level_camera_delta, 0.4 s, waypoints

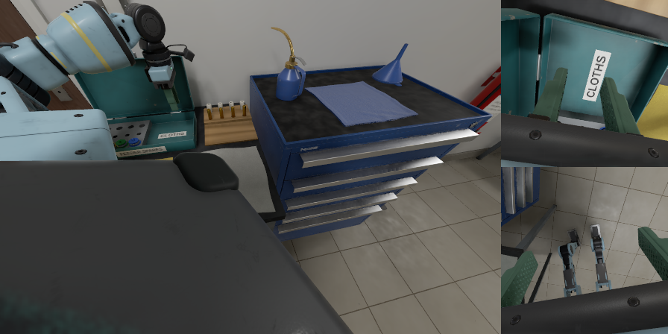R 367 47 40, 1 100 1, 58 0 -81, 110. L -256 284 536, 0 100 1, 19 1 -98, 37. Base. Head 54 49. Camera 393, 0 75 66, 100 0 0

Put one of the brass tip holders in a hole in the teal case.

R500500500 L596503552500500500500 B500500500
